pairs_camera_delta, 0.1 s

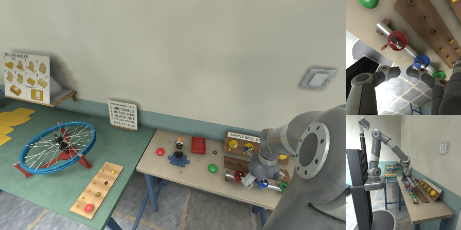R 380 310 640, 10 79 60, 92 -30 25, 13, tips 0 -19 158, 30 125 157, 0 17 160, -30 124 157. Base. Camera 735, 0 -78 -62

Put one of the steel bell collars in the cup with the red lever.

position x=-30 y=-2 z=+3 rotation rx=-0.8 ry=-17.0 rz=-13.8 grip=+1 thumb thumb_x=+0 thumb_y=+1 thumb_z=+0 index index_x=+0 index_y=+0 index_z=+1 middle middle_x=+0 middle_y=+0 middle_z=+0 ring ring_x=+0 ring_y=+0 ring_z=+0 | base forward=+0 left=+0 turn_left=+0.0
